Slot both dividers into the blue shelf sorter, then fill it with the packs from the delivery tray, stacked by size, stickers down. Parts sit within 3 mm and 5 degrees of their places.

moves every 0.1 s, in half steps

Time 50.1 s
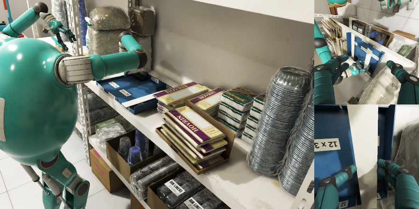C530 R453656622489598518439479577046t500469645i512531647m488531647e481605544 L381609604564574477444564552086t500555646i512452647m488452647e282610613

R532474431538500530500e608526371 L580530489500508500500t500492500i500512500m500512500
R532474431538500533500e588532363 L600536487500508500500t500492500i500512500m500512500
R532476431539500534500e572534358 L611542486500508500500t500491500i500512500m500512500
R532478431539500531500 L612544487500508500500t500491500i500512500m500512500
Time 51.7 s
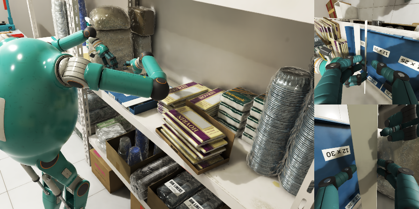C530 R464647597454564561460423550046t500468645i512531647m488531647e506617488 L442638594559574467453564560023t500520644i512480646m488480646e340625621

Lt500499501i500502501m500502501
L503502500t500497501i500503501m500503501
L507506498t500496501i500504501m500504501
L514512496t500496500i500505500m500505500
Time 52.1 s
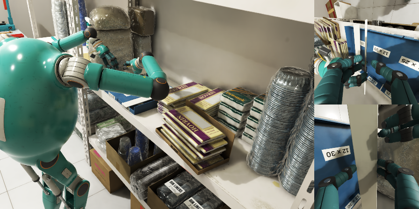C530 R464647597454564561460423550046t500468645i512531647m488531647e506617488 L443639594559574467452564560018t500518646i512483647m488483647e341625621

L519516495499498502500t500495500i500505500m500505500
L523520493t500495500i500506500m500506500
L525522491t500495500i500505500m500505500
L522520492t500495500i500506500m500506500
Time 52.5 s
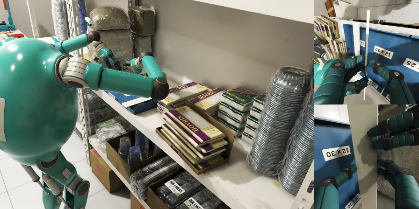C530 R464647597454564561460423550046t500468645i512531647m488531647e506617488 L448643592559574467452564559006t500512646i512489647m488489647e345627620

L518516494500498503500t500495500i500506500m500506500
L512510497t500495500i500506500m500506500
L507506498t500495498i500504498m500504498
Lt500484491i500512493m500512493
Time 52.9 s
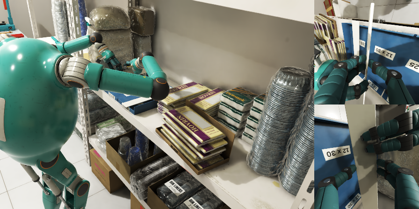C530 R464647597454564561460423550046t500468645i512530647m488531647e506617488 L451645592558575468450564559000t500510646i512492647m488492647e347627619

Lt500474483i500520488m500520488
Lt500472481i500523487m500523487
hold
Lt500473483
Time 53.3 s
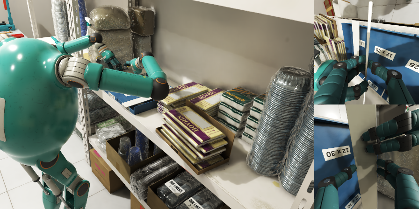C530 R464647597454564561460423550043t500470645i512529647m488530646e506617488 L451645592558575468450564559000t500507644i512493646m488493646e347627619

hold
Rt500506499i500494499m500495499
Ri500494499
hold
Rt500506499i500494499m500495500
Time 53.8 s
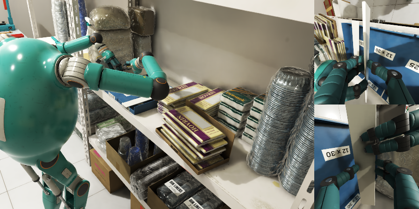C530 R464647597454564561460423550034t500475644i512526646m488526646e506617488 L451645592558575468450563559000t500507644i512493646m488493646e347627619

Rt500504500
Rt500503500i500494499m500496500
Rt500504500i500493499m500495499 L500496500
hold
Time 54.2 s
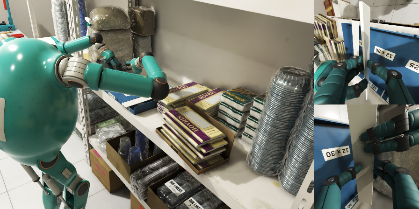C530 R464646597454564561460423550026t500480644i512524646m488523646e506617488 L451645591558575468450563559000t500507644i512493646m488493646e347627619

Rt500503499i500493499m500495499
Rt500501500i500494499m500497500
Rt500499500i500496499m500498500
Rt500498501m500500501
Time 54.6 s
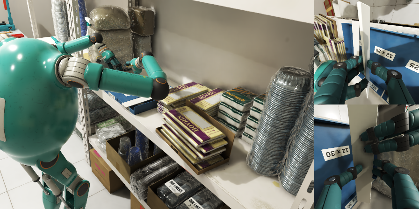C530 R464646597454564561461423550023t500482644i512523646m488520646e506617488 L451645591557575468450563559000t500507644i512493646m488493646e348627619

R500500500i500497500
Rt500498501
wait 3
Rt500496501i500500499m500502500
Rt500488501i500508500m500510500
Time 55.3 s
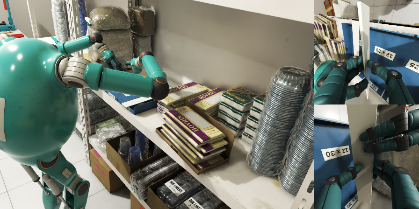C530 R464646597454564561460423550026t500480645i512523647m488522647e507617488 L451645591558575468450564559000t500507644i512493646m488493646e347627619

Rt500480501i500516500m500518500
Rt500481501i500516500m500517500 L500498500
Rt500488500m500512500 Lt500475484m500524486
hold
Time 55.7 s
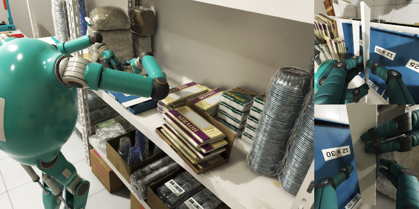C530 R464646597454564561460423550063t500460646i512539647m488539647e506617488 L451645592558575468450564559000t500507644i512493646m488493646e347627619

Ri500502500m500502500
hold
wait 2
R502498497
R505494491
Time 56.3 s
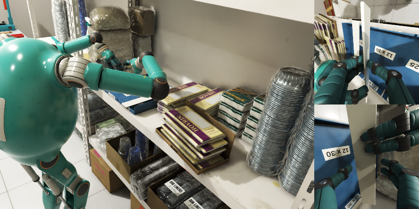C530 R465646596454564561460423550066t500458646i512541647m488541647e507617488 L451645592558575468450564559000t500507644i512493646m488493646e347627619

R512486482 L500500503
R521480473498500496500 L499502504503500502500
R533480465489500491500 L498504512509500507500
R542488460481500485500 L499508520518500512500
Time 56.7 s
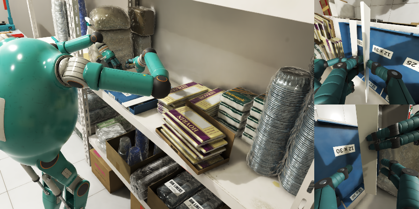C530 R470642590457569558457428554066t500458645i512541647m488541647e508612484 L450645593555578471448559562000t500507644i512493646m488493646e348626619

R552504457470500476500 L500512528526502518500
R559520458458498466500 L500516536531502525500
R562530457451498461500 L502516540534500527500
R564536459450500460500 L500518541537500527500
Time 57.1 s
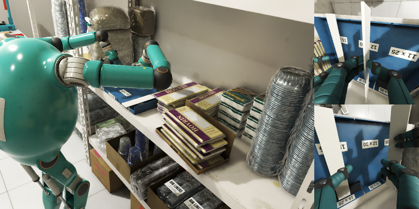C530 R483647580476591533443459571066t500458645i512541647m488541647e508604487 L450649602540591491440533573000t500507644i512493646m488493646e355617619

R560536460451500461500 L500518538536502526500
R554532464455500464500 L500516533531502525500
R541524474466500473500 L500512526523500519500
R526516483479500481500 L501506518517500511500
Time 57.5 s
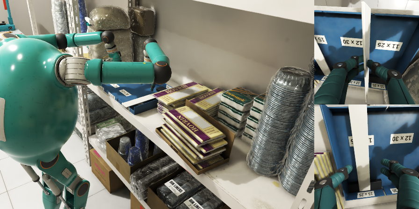C530 R494653573498600505438495578066t500458645i512541647m488541647e508601496 L450652609524596510438507578000t500507644i512493646m488493646e363610617

R513510490489500488500 L500504510509500505500
R505502497
hold
L500498500500500500500
hold
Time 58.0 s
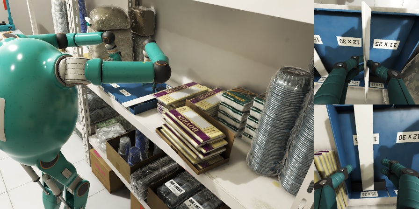C530 R496654572502600502438500578066t500458645i512541647m488541647e507601497 L450653610523597513438505578000t500507644i512493646m488493646e364609617

L500500500
L500502500497502498500
L498504499494502495500
L497504500493504492500
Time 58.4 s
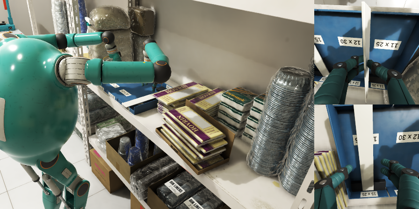C530 R496654572502600502438500578066t500458645i512541647m488541647e507601497 L449653610525596510439508578000t500507644i512493646m488493646e363610617

L497506500492504491500
L499506502492504491500
L499506502492504494500
L499504502494504495500
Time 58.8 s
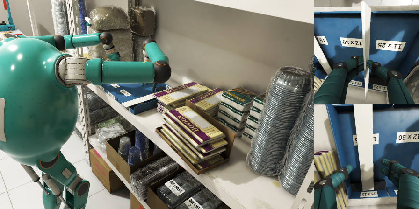C530 R496654572502600502438500578066t500458645i512541647m488541647e507601497 L449655610531595503442516580000t500507644i512493646m488493646e359613619

hold
hold
Lt500475485i500524487m500525485
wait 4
L501500498
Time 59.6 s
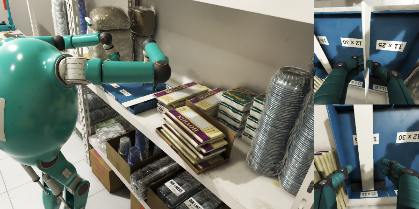C530 R496654572502600502438500578066t500458645i512541647m488541647e507601497 L449655610531595502442517580000t500507644i512493646m488493646e358613619

hold
hold
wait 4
L498500499500502497500
hold
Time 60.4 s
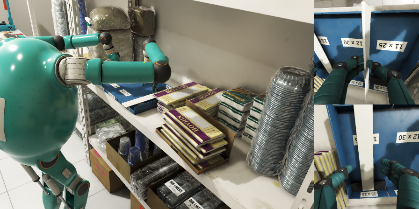C530 R496654572502600502438500578066t500458645i512541647m488541647e507601497 L449655609532595502443518580000t500507644i512493646m488493646e358614619

hold
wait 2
L500498500
L502498501
L502500501
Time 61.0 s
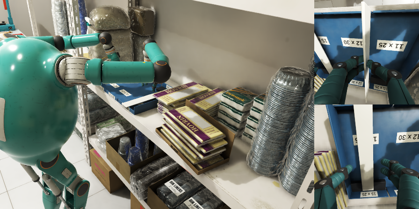C530 R496654572502600502438500578066t500458645i512541647m488541647e507601497 L449655610532595502443518580000t500507644i512493646m488493646e358614619

L500506500
L500510500
L500512500
L500510500
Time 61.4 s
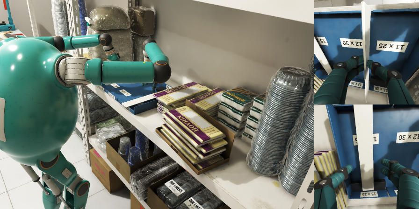C530 R496654572502600502438500578066t500458645i512541647m488541647e507601497 L449657610532595502443518580000t500507644i512493646m488493646e358615619

L500512500t500476486
L500512500
L500512500
L500510500
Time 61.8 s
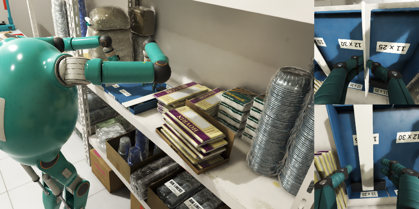C530 R496654572502600502438500578066t500458645i512541647m488541647e507601497 L449659610532595502443518580000t500507644i512493646m488493646e357616619

L500512500
L500512500
L500512500
L500510500
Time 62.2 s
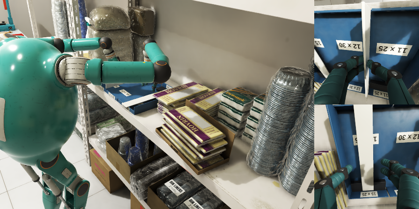C530 R496654572502600502438500578066t500458645i512541647m488541647e507601497 L449662610532595502443518580000t500507644i512493646m488493646e357617618

L500510500
L500510500
L500512500
L500512500
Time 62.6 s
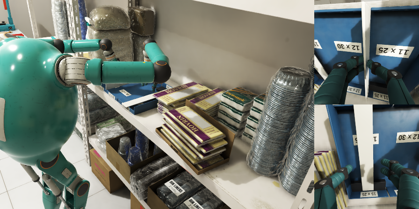C530 R496654572502600502438500578066t500458645i512541647m488541647e507601497 L449664610532595502443518580000t500507644i512493646m488493646e357619618

L500512500
L500510500
L500510500
L500510500
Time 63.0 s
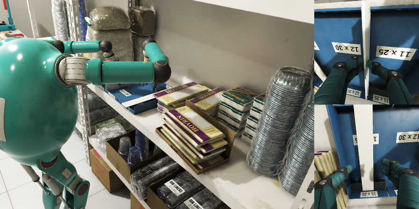C530 R496654572502600502438500578066t500458645i512541647m488541647e507601497 L449667610532595502443518580000t500507644i512493646m488493646e357620618

L500512500
hold
hold
hold
hold
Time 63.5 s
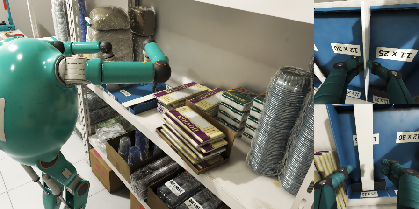C530 R496654572502600502438500578066t500458645i512541647m488541647e507601497 L449668610532595502443518580000t500507644i512493646m488493646e357621618

R500508500 Lt500480489i500520489m500521488
R498516499 Lt500492497i500508497m500508497
R498530499 Lt500501500i500499500m500499500
R498540499499500502500 L497500500t500502500i500498500m500498500
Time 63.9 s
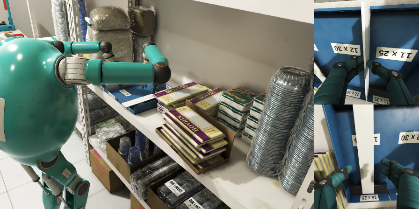C530 R495659571502600502438500578066t500458645i512541647m488541647e507603497 L449668610533595502443518580001t500509645i512491647m488491647e357621618

R498548499 L494490501t500503500i500497500m500497500
R498550499 L491476498t500504500i500497500m500497500
R498544499 L489454491497500498500t500512500i500488499m500488499
R497534498t500504500i500496500m500496500e499508502 L486438482491498495500i500489500m500489500
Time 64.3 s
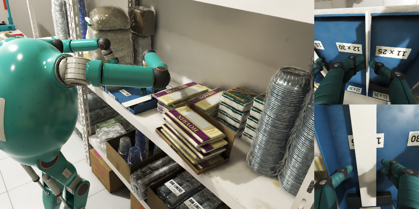C530 R495669571501600501438500578066t500458645i512541647m488541647e507607497 L447661608534594500443520580015t500517645i512484646m488484646e355619619

R497520500t500512500i500488500m500488500 L489426468485498490500t500509501m500491500
R500510500t500512500m500488500 L493420451477498484500
R500504500t500512500i500488500m500488500 L498418435469496478500
Rt500501500i500500499m500500499 L501416424463496476500e483504505
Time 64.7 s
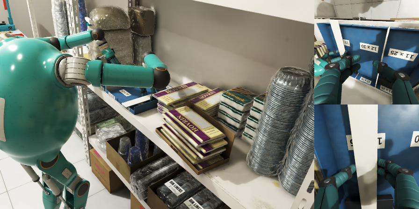C530 R495671571501600501437500578046t500468646i512531647m488531647e507608497 L447643596546587484445542573027t500523646i512478647m488478647e351617621

Rt500503499i500498499m500498499 L502422427465496477500
Rt500507498i500496499m500496499 L504432437469498478500
Ri500495499m500495499 L502450453477498484500
Rt500508498i500493499m500493499 L501466470485498490500
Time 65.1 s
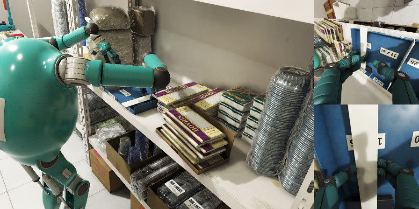C530 R495671571501600501438500578046t500468645i512532647m488532647e507608497 L447630584558576469451562561028t500523646i512478647m488478647e349619621

L501484486
hold
hold
L500500500
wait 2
R500492500
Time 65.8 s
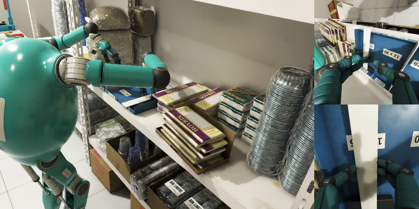C530 R495671571501600501438500578046t500468645i512531647m488531647e507608497 L447629583558575468452564560028t500523646i512478647m488478647e350619621

R500480500
R499464502
R496454502503500502500
R489450504509500507500
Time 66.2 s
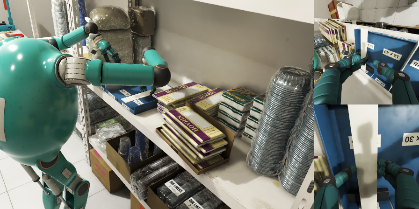C530 R494663571500600503438497578046t500468645i512531647m488531647e507605497 L447629583558575468452564560028t500523646i512478647m488478647e350619621

R485454506517500514500
R476464511528500522500
R470472512533500529500 L501502498
R466474514536500531500 L505506497
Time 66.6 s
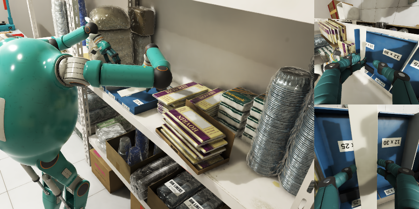C530 R488655574483596524440471575046t500468645i512531647m488531647e508603488 L448629583558575468452564560028t500523646i512478647m488478647e350619621

R465476515539502531500 L509512495
R465478515539502531500 L520524488498500499500
R468478515539500531500e497508446 L529536482
R470478515538500530500 L531536484
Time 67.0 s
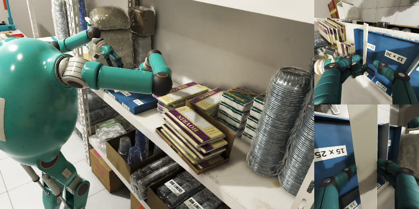C530 R480650578463579549451438562046t500468645i512531647m488531647e508605477 L452635580559574467452564560028t500523646i512478647m488478647e352622619

R472482513533500526500 L524530486
R480488509523500519500 L513516493
R485492506516500512500 L504506498
L500500500501500498500
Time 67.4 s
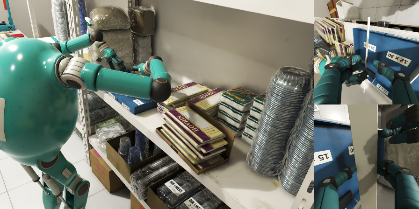C530 R476647581454565561460424551046t500468645i512531647m488531647e507609471 L455638578559574467452564560028t500523646i512478647m488478647e355624617

hold
hold
R500500500500500500500
Lt500495500i500504500m500504500
L503502500i500505500m500505500
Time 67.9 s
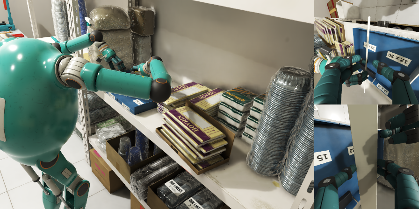C530 R475647581454565561460424551046t500468645i512531647m488531647e507609471 L455638578559574468452564560024t500521646i512480647m488480647e355624617

L507506498t500494500i500505500m500505500
L511514493t500494500i500505500m500505500
L515518491497502500500t500495500i500505500m500505500
L519522489t500495500i500505500m500505500
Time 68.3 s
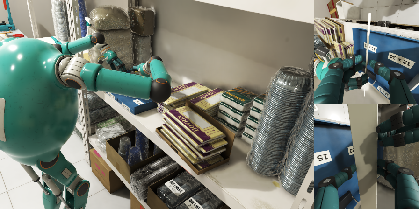C530 R475647581454565561460424551046t500468645i512531647m488531647e507609471 L458641577559573466453565560011t500514646i512486647m488485647e356626616

L519524489t500495500i500505500m500505500
L517522491t500495500i500505500m500505500
L515516491t500495500i500505500m500505500
L509510495t500495500i500505500m500505500
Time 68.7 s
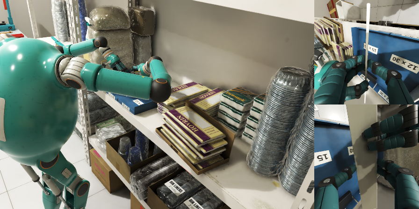C530 R476647581454565561460424551046t500468645i512531647m488531647e507609471 L461645575559574466453565560002t500509646i512490647m488491647e359628614

L505506497t500500499i500501500m500506500
Lt500489494i500509496m500508496
Lt500477487i500517491m500516491
Lt500469480i500523487m500522486
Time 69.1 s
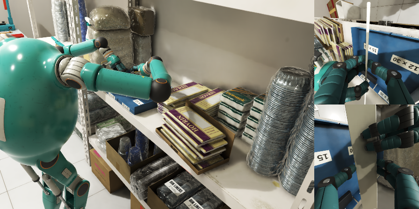C530 R476647581454565561460424551046t500467645i512530647m488531647e507609471 L461646575559573466453565560000t500507645i512492646m488492646e359628614

Lt500471481
Lm500522488
Lt500472482
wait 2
Rt500504500i500498500m500497500
Rt500499500i500499500m500499500
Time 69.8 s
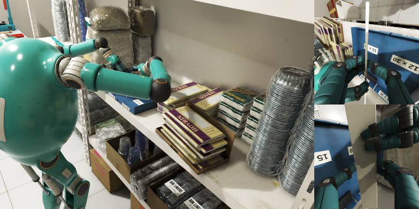C530 R475647581454565561460424551047t500467646i512530647m488531647e507609471 L461646575559573466453565559000t500507645i512492646m488492646e359628614

Rt500499500i500502500m500502500
Rt500498500i500503500m500503500
Rt500497500i500505500m500505500
Rt500492500i500509500m500508500
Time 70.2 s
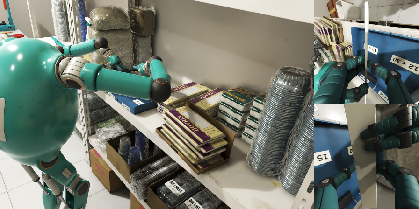C530 R475647581454565561460424551053t500463646i512534647m488534647e507609471 L461646575559574466453565559000t500507645i512492646m488492646e359628614

Ri500508500m500508500
Rt500496500i500506500
hold
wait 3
R501498498
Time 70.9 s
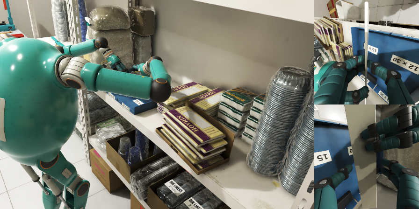C530 R475647581454565561460424551066t500458646i512541647m488541647e507609471 L461646575559574466453565560000t500507645i512492646m488492646e359628614

R504494495
R510486485 L502500501
R517476475501500498500 L502502501503500502500
R525466459499502494500t500492500i500509500m500508500 L506504502509500507500
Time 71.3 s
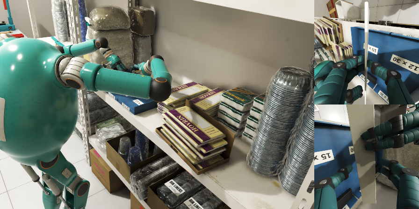C530 R478644578454565561460424551066t500458646i512541647m488541647e507606467 L462646575558574467452564560000t500507645i512492646m488492646e360627614

R529460441493504489500t500483500i500517500m500517500 L512506507516500512500
R530458427491506483500t500477500i500524500m500524500 L518508509523500516500
R528460423489508478500t500474500i500526500m500526500 L520512511528500520500
R525462420487508477500t500481499m500518499 L520512511530500524500
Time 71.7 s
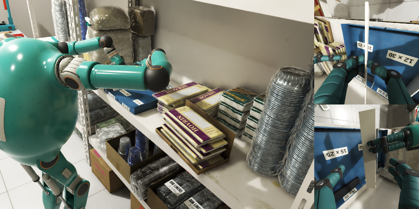C530 R484636563465573559454432557113t500435646i512565647m488565647e502587454 L465648577549585479446548569000t500507645i512492646m488492646e368620612

R524466422487508474500t500490499i500509499e421326461 L521512512530500524500
R525466420487508474500e408346468 L521514512529500521500
R528464420487508474500e409388464 L521516512529498521500
R525466420487508474500e418428458 L523514510530498524500
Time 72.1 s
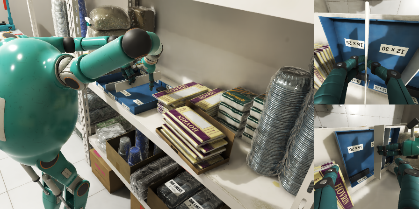C530 R490629546483583553446447566126t500425645i512574647m488573646e484555446 L469652580534594498439523576000t500507645i512492646m488492646e380610606

R521472432489508478500e440466457 L519508508525500520500
R515482453491506485500e464490469 L511508506518500512500t500473483i500523487m500523487
R509492476e482500484 L506504505511500506500
R503496492497500498500e492500494 L502500504
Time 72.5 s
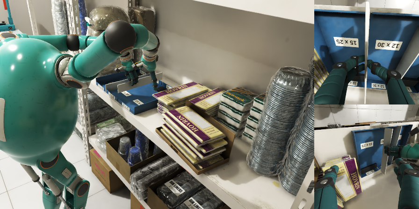C530 R493624535495587549444457571126t500424645i512574647m488574646e475550439 L472653582523596512438505578000t500507645i512492646m488492646e388605599

hold
hold
hold
L501500498
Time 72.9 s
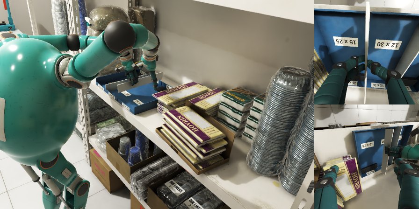C530 R494624535495587548444458571126t500424645i512574647m488574646e474550439 L471653582523596512438505578000t500507645i512492646m488492646e388605599

L501502498
L500504500499502502500
L498506499
L498504499
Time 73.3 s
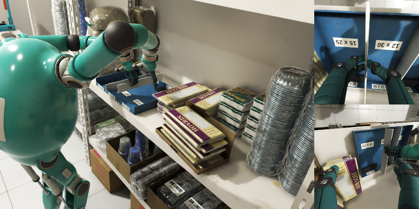C530 R494624535495587548444458571126t500424645i512574647m488574646e474550439 L471654582523597511438505579000t500507645i512492646m488492646e388605599

L500504500502502501500
hold
L500502500
L499500502499500502500
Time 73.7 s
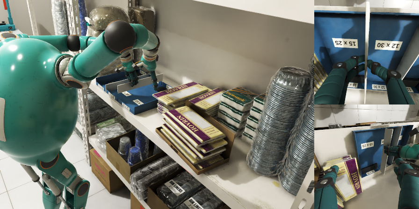C530 R494624535495587548444458571126t500424645i512574647m488574646e474550439 L471654582522597512439504579000t500507645i512492646m488492646e388605598

hold
hold
hold
L498500499
hold
